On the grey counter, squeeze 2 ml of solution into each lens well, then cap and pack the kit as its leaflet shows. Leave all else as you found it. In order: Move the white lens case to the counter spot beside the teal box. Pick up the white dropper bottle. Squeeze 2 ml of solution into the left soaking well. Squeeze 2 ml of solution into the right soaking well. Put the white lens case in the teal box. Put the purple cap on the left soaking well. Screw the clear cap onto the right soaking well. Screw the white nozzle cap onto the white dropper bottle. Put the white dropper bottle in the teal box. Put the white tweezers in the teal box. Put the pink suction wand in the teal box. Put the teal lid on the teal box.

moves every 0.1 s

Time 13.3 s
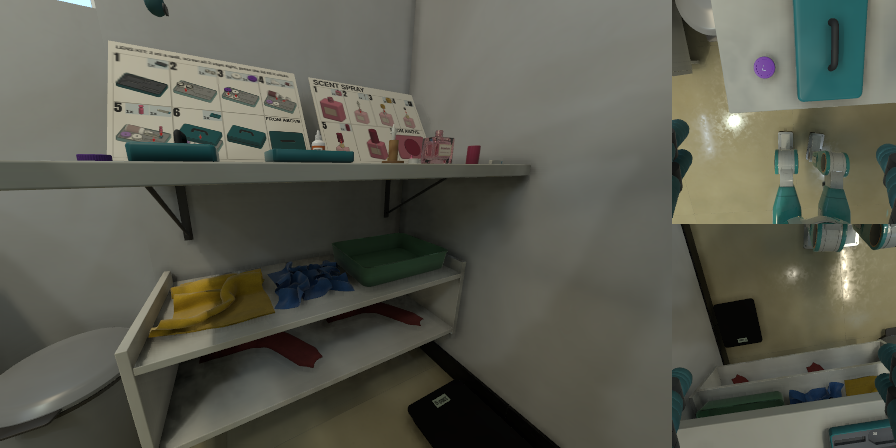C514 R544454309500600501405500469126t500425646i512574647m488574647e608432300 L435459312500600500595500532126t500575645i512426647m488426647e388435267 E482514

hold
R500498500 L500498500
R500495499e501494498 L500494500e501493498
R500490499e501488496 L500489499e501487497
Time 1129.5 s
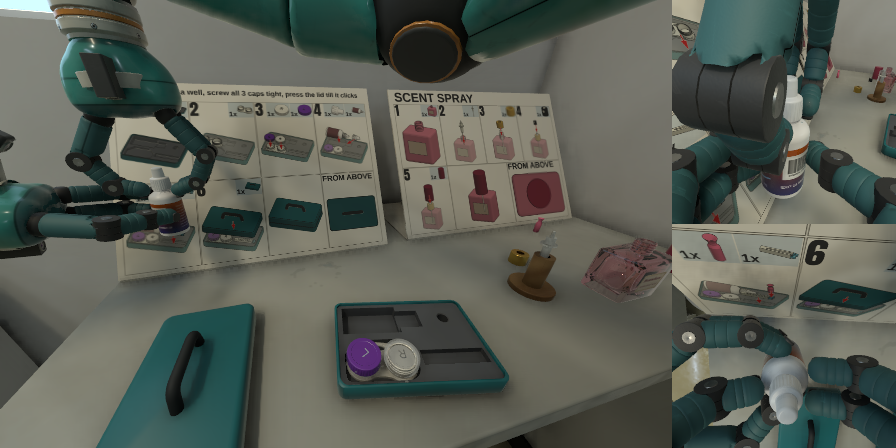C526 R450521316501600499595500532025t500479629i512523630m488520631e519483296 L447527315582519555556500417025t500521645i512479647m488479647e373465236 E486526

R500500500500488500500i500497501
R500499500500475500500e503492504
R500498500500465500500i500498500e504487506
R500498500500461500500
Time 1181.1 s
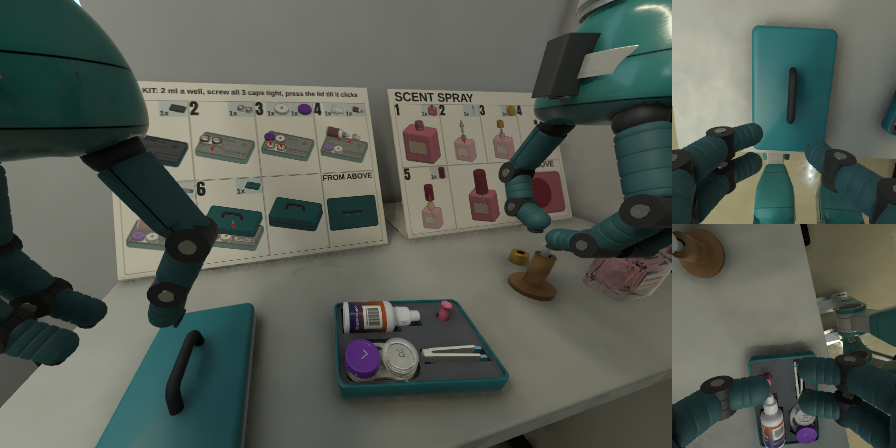C526 R546522289500600495499495400017t500483630i512516631m488516631e620460285 L470525274500600500597500522030t500524646i512477647m488477647e422412259 E486526

R509495497500502500500
R509495497501502500500
R507495497e508498492
R506495497500501500500e506517495
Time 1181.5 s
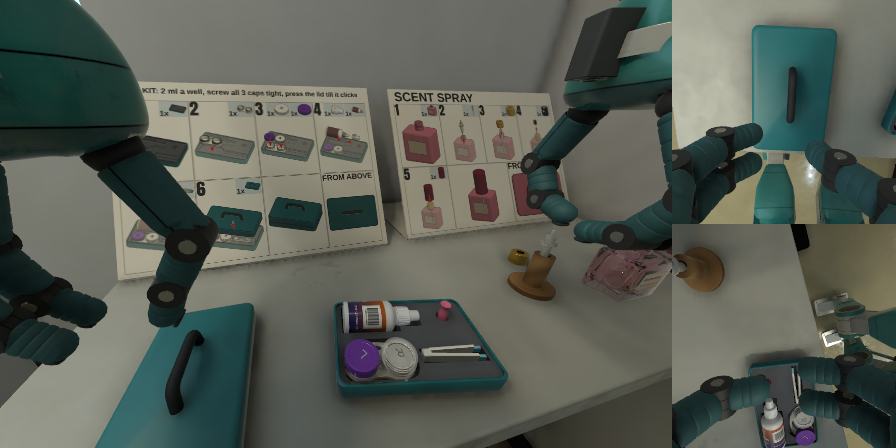C526 R549519288501600497497497400017t500483630i512516631m488516631e623458282 L470525274500600500597500522030t500524646i512477647m488477647e422412259 E486526

R508495497500502500500e507536495
R506495497501501499500e501558501
R507495498501501500500e491576501
R508496499500503500500e489568498
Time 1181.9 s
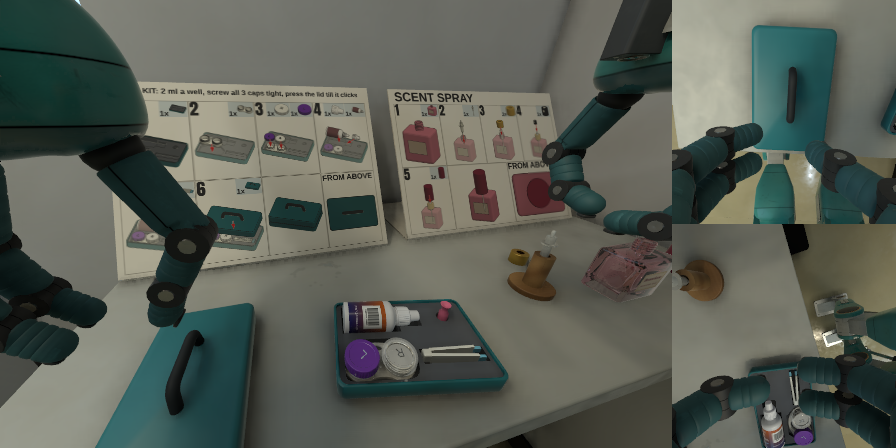C526 R553517287500600497495497400017t500483630i512516631m488516631e623480281 L470525274500600500597500522030t500524646i512477647m488477647e422412259 E486526

R507498500500503500500e492539497
R503498500e495516500
Re497505501
R500500500
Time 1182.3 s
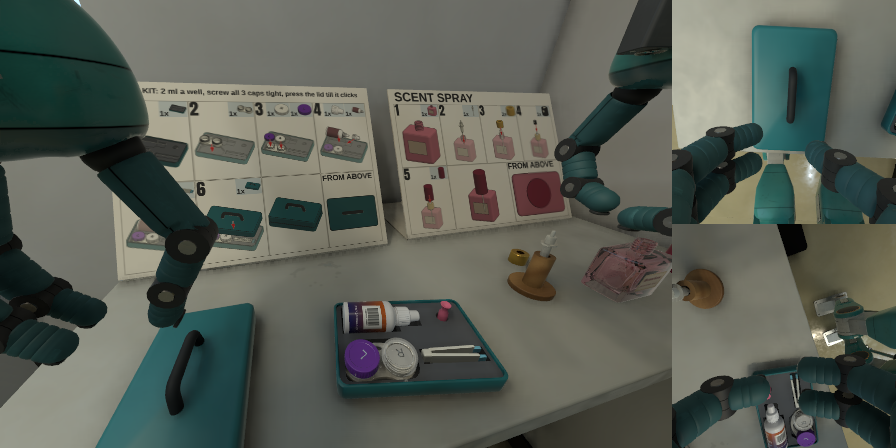C526 R554517287500600497493497400017t500483630i512516631m488516631e621491280 L470525274500600500597500522030t500524646i512477647m488477647e422412259 E486526

hold
hold
hold
hold
